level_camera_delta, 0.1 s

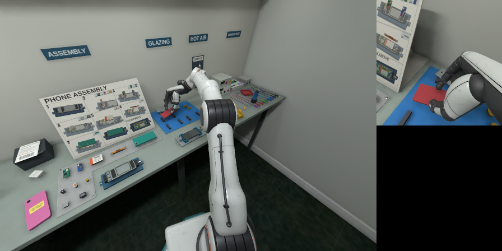R -129 502 752, -31 91 -29, -69 0 73, 16, tips 21 40 176, 22 91 177, 10 63 94, -14 59 84, -30 58 76. Camera 580, 0 65 76, 100 0 0

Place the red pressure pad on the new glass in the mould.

R530497466500503500485t500504499i500496499m499500499r500501499l500500499
